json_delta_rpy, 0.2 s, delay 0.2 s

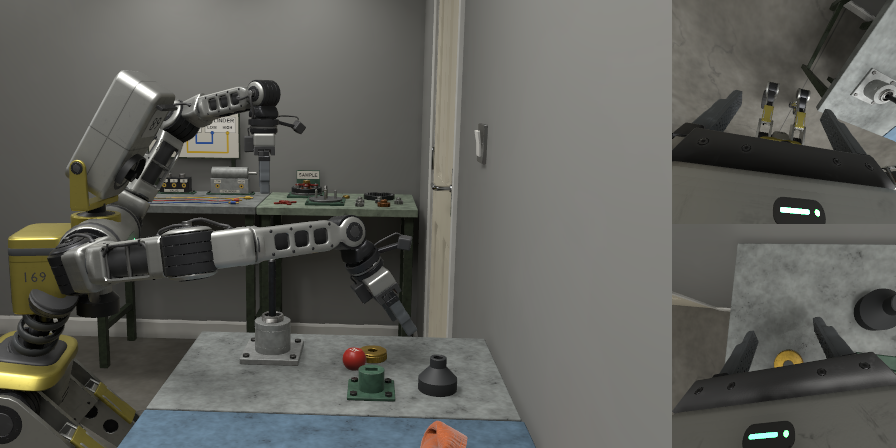R 650 -291 875, 54 7 -84, 13 -99 0, 78. L 402 89 1088, 0 0 -100, 0 -100 0, 110. Base. Camera 360 -1569 1294, 12 98 -18, 99 -12 1

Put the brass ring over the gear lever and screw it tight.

{"right": {"position": {"x": -24.9, "y": 1.3, "z": -22.2}}}
